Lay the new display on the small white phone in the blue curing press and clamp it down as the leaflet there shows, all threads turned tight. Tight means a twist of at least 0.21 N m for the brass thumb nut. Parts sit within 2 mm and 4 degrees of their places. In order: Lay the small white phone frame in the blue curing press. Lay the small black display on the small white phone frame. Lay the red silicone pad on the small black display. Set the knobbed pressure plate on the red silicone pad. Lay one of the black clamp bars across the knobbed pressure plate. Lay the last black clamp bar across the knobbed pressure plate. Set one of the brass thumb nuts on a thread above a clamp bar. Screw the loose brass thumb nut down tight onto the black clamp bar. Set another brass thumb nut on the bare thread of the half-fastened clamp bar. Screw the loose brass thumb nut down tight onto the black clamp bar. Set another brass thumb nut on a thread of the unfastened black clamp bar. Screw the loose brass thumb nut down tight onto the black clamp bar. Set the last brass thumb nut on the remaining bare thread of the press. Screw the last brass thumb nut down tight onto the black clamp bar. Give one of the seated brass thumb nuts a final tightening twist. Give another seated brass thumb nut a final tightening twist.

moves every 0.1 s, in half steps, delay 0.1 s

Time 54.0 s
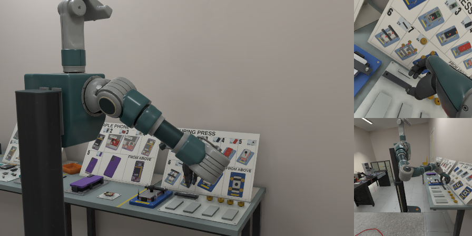C508 R517620613500600500543500590025t515527625i523567625m506567626r490541566l479539559e523569508

R501538498
R498522499
hold
hold
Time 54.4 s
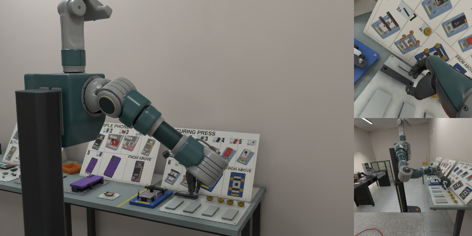C508 R518627612500600500543500590025t515527625i523567625m506567626r490541566l479539559e522570508

hold
R496506501t500501499m500499499
R495514503
R496520501
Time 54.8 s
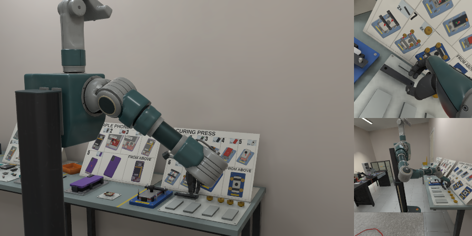C508 R518629613500600500543500590024t515527624i523567625m506566625r490541566l479539559e521571508

R498518499
R498512499
hold
hold
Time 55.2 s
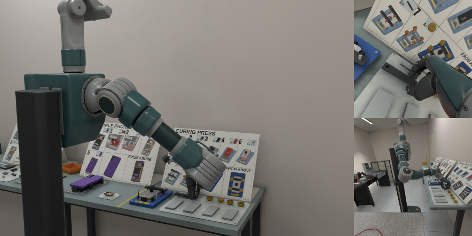C508 R518631613500600500543500590024t515528624i523567625m506566625r490541566l479539559e520572509

hold
Rt500503500i500496500m500496500
hold
Ri500496500m500496500
Rt500503500i500495500m500496500
Rm500496500
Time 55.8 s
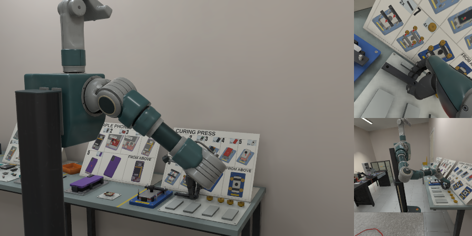C508 R518631613500600501543500590017t515530624i523562625m506562625r490541566l479539559e520572509

Rt500498500i500495500m500501500
Rt501507498i499497498m500497498r500500499
Rt502518495i499493497m500493497r500500497l500500497
Rt503526491i498490496m499489495
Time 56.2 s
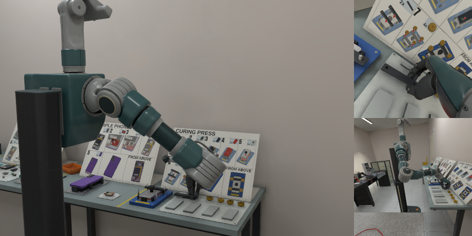C508 R518631613500600501543500590015t515530624i523560625m506560624r490541566l479539559e520572509

Rt502523491r500500497
R496492499t502523492i498488496m499488495r500500497l501501498
R496482499l501501498
R498462499i498487495r500500497l500501498
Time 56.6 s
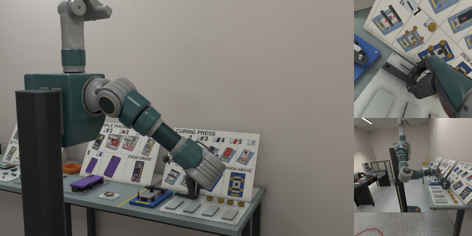C508 R518631613500600500543500590013t515533624i523560625m506560625r490541562l479540556e521572508

R498438499
R478428497t502523491r500500497l500500498e518476502
R444440490e510488503
R411464484r500501497l500501498
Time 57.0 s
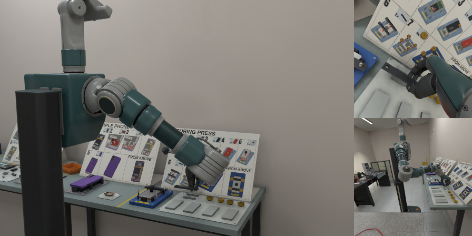C508 R516619612500600501543499590013t515532624i523560625m506560625r490541559l479541553e523568508

R391482480
R383494477
R381500477r499501499l500500499
R391502480
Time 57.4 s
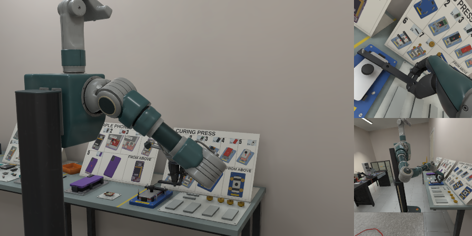C508 R495616608500600501543499590013t515532624i523560625m506560625r490542557l478542552e518576510

R403510481
R429516486
R461522492
R486520498
